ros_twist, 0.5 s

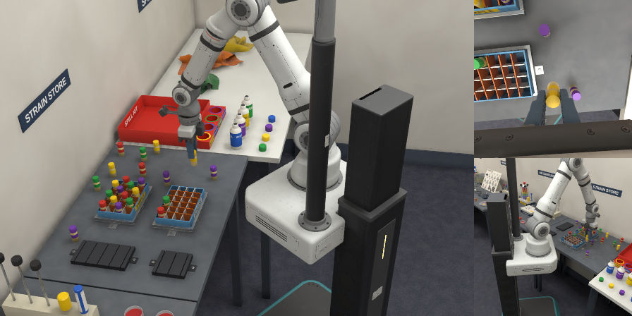R 443 169 143, 1 -1 -100, 58 -81 1, 21. Base. Camera -846 1051 1190, 63 -52 -57, -66 -75 -4

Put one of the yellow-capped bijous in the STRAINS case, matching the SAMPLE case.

twist: {linear: {x: -0.029, y: 0.186, z: -0.070}, angular: {x: 0.00, y: 0.00, z: 0.00}}
gripper: {position: 0.013}
cmd_vel: {linear: {x: 0.000, y: 0.000}, angular: {z: 0.000}}
